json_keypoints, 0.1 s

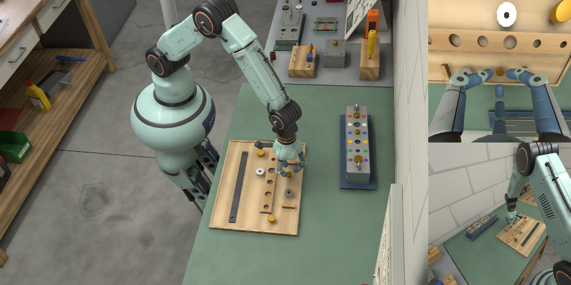R 435 -256 56, -1 0 -100, 44 90 0, 28, tips 0 -22 147, 19 11 146, -19 11 147. Base. Camera 614 -1221 1270, -27 63 -72, 96 23 -16
{"arm": {"points": [436.4, -255.8, 175.9, 424.5, -277.1, 56.0, 445.8, -234.0, 55.8], "thumb": [0.0, -22.1, 146.6], "index": [18.8, 10.9, 146.1], "middle": [-19.2, 11.2, 147.0]}, "base": [0.0, 0.0, 0.000]}

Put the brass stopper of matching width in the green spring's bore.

{"arm": {"points": [436.0, -255.6, 173.9, 424.1, -276.9, 54.0, 445.4, -233.8, 53.9], "index": [18.2, 10.3, 146.1], "middle": [-19.1, 11.3, 147.0]}, "base": [0.0, 0.2, 0.000]}
